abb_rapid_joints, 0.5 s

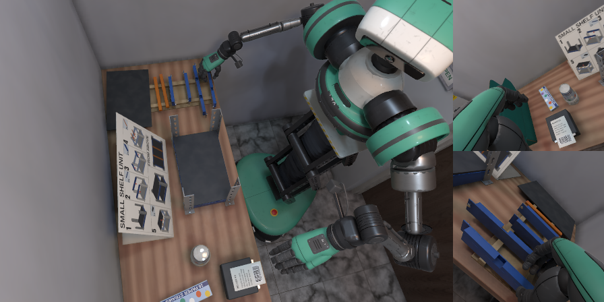R joints -41 41 23 105 54 -39 -10, 305 -471 68, 0 0 -100, 100 -1 0, 27, tips 15 26 125, 21 68 125, 4 68 126, -12 68 122, -27 70 109. L joints 15 60 16 128 62 -100 25, 397 346 435, 0 0 -100, -100 0 0, 96, tips 15 12 123, 21 -106 124, 4 -106 125, -13 -107 122, -28 -104 102. Torso joints 435. Base. Camera 671 336 1228, -24 -34 -91, -93 36 10
T_ROB_R: MoveAbsJ [-40.9,41.5,23.3,104.6,53.7,-38.8,-9.7], vmax, fine, tool0;
T_ROB_R: g_MoveTo 27.0;
T_ROB_R: Set_thumb [15.0,26.0,124.5];
T_ROB_R: Set_index [21.0,67.9,125.3];
T_ROB_R: Set_middle [4.2,68.1,125.6];
T_ROB_R: Set_ring [-12.3,68.4,121.7];
T_ROB_R: Set_little [-27.4,70.5,109.1];
T_ROB_L: MoveAbsJ [14.9,59.8,15.6,127.8,62.3,-99.7,25.4], vmax, fine, tool0;
T_ROB_L: g_MoveTo 96.0;
T_ROB_L: Set_thumb [15.0,12.0,123.1];
T_ROB_L: Set_index [21.1,-105.7,124.2];
T_ROB_L: Set_middle [4.0,-106.2,125.3];
T_ROB_L: Set_ring [-12.6,-106.9,121.5];
T_ROB_L: Set_little [-28.2,-104.4,102.2];
Set_torso [435.1];
Set_base [0.0,0.0,0.0];

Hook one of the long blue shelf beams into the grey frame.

T_ROB_R: MoveAbsJ [-38.6,40.6,19.8,100.9,53.0,-36.0,-11.2], vmax, fine, tool0;
T_ROB_R: g_MoveTo 27.1;
T_ROB_R: Set_thumb [14.8,25.3,125.0];
T_ROB_R: Set_index [20.9,68.1,125.5];
T_ROB_R: Set_middle [4.2,68.3,125.7];
T_ROB_R: Set_little [-27.3,70.5,109.1];
